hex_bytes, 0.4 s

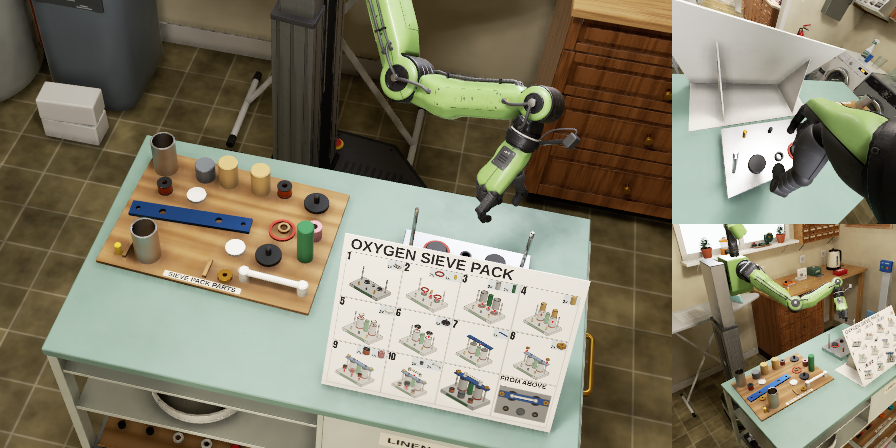R 373 1332 1122, 14 98 -12, -81 5 -58, 35, tips 15 13 111, 15 82 112, 6 43 74, -10 40 66. Base. Camera 1500, 3 78 63, 100 -4 0

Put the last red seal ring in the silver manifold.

8008008007F97FE80FA2580080080080080080080080080080080080080380051A
